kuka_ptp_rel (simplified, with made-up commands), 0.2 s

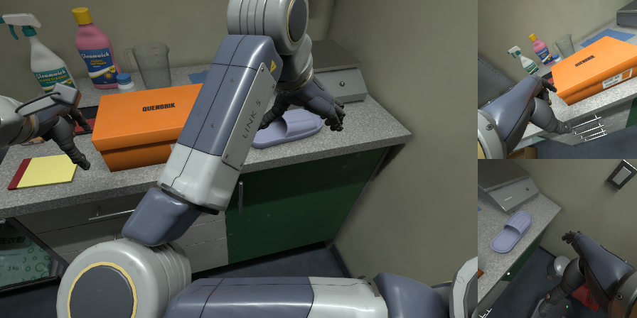R joints -60 89 55 100 -109 -94 42, 458 -204 218, 18 13 -97, 12 -99 -11, 96, tips 15 -32 111, 21 124 112, 4 125 113, -13 125 109, -28 117 92. L joints 52 84 -66 108 58 -80 56, 541 183 185, 17 -16 -97, -98 -6 -17, 55, tips 15 1 125, 15 -94 126, 6 -44 75, -10 -40 67, -21 -39 60. Torso joints 570. Camera 112 -18 522, 67 -17 -72, -24 -97 0

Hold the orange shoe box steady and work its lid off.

R: PTP_REL {A1 -4.12, A2 -3.32, A3 1.62, A4 3.95, A5 6.17, A6 4.61, A7 5.16}
R: SET_thumb({thumb_x 0.0, thumb_y 2.1, thumb_z 1.6})
R: SET_index({index_x 0.0, index_y -2.1, index_z 1.6})
R: SET_middle({middle_x 0.0, middle_y -2.6, middle_z 2.4})
R: SET_ring({ring_x 0.1, ring_y -3.5, ring_z 2.9})
L: PTP_REL {A1 1.37, A2 -3.72, A3 -2.47, A4 4.48, A5 -8.10, A6 5.37, A7 1.35}
L: GRIP(41.4)
L: SET_thumb({thumb_x 0.1, thumb_y -6.5, thumb_z -7.6})
L: SET_index({index_x 0.0, index_y 7.7, index_z -10.5})
